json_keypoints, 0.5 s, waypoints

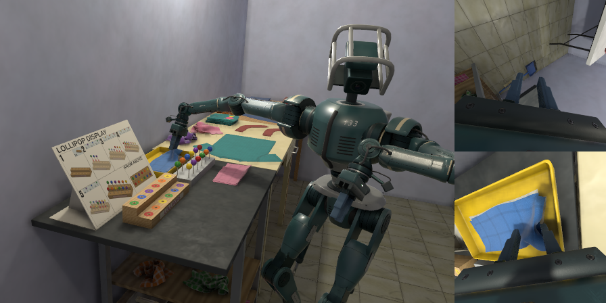R 250 -806 57, 37 3 -93, -82 -46 -35, 40. L 409 217 182, 57 0 -82, 82 1 57, 28. Base. Camera 1264 635 659, -66 -68 -33, -73 68 7
{"right": {"points": [205.6, -810.1, 168.2, 274.9, -792.1, 67.4, 226.0, -819.6, 46.6]}, "left": {"points": [340.8, 216.9, 279.9, 429.2, 216.9, 195.3, 389.8, 216.5, 167.7]}, "base": [0.0, 0.0, 0.000]}

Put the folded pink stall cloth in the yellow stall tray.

{"right": {"points": [200.8, -812.7, 175.4, 270.0, -794.7, 74.5, 221.2, -822.2, 53.8]}, "left": {"points": [340.8, 216.7, 280.1, 429.2, 216.9, 195.5, 389.7, 216.5, 167.9]}, "base": [0.1, 0.0, 0.000]}
